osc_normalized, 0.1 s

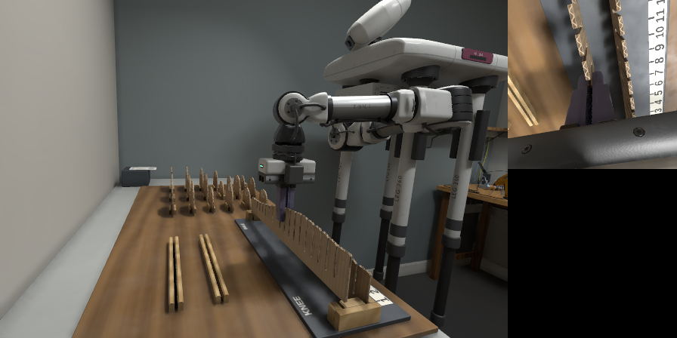R 612 304 106, 0 2 -100, -100 -1 0, 3. Base. Camera 842 786 286, -31 -94 -16, -95 30 5

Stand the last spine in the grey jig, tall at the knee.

[0.005, -0.006, -0.007, 0.000, 0.000, 0.000, 1.00, 0.000, 0.000, 0.000]
